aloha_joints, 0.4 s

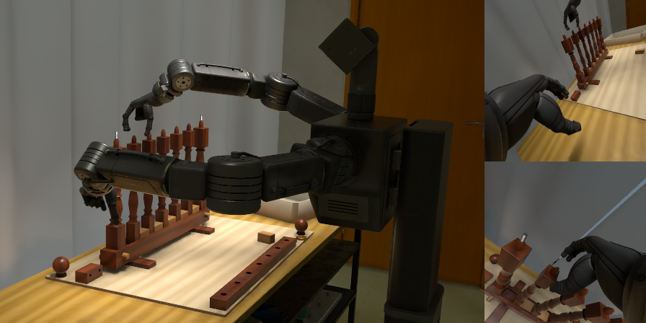R joints 111 16 -99 64 78 -62 53, 693 -42 392, 14 9 -99, 99 3 14, 51, tips 13 7 105, 21 71 106, 6 71 105, -9 34 51, -19 34 46. L joints 106 83 -107 93 137 -55 -40, 495 361 276, -1 -39 -92, -77 59 -24, 54, tips 13 -6 105, 20 -72 106, 5 -72 105, -8 -34 55, -18 -33 50. Torso joints 747. Base. Camera -300 1483 658, 39 -90 -19, -91 -41 4
[1.855, 1.451, -1.869, 1.615, 2.398, -0.968, -0.689, 0.67, 0.013, -0.006, 0.105, 0.020, -0.072, 0.106, 0.005, -0.072, 0.105, -0.008, -0.034, 0.055, -0.018, -0.033, 0.050, 1.939, 0.280, -1.730, 1.113, 1.368, -1.087, 0.925, 0.63, 0.013, 0.007, 0.105, 0.021, 0.071, 0.106, 0.006, 0.071, 0.105, -0.009, 0.034, 0.051, -0.019, 0.034, 0.046, 0.747, 0.000, 0.000, 0.000]

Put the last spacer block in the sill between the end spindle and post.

[1.855, 1.450, -1.869, 1.614, 2.397, -0.968, -0.688, 0.67, 0.013, -0.006, 0.105, 0.020, -0.072, 0.106, 0.005, -0.072, 0.105, -0.008, -0.034, 0.055, -0.017, -0.033, 0.050, 2.039, 0.571, -1.762, 1.713, 1.231, -1.110, 1.207, 0.68, 0.013, 0.005, 0.105, 0.020, 0.072, 0.106, 0.006, 0.073, 0.105, -0.009, 0.035, 0.054, -0.018, 0.033, 0.048, 0.747, 0.000, 0.000, 0.000]
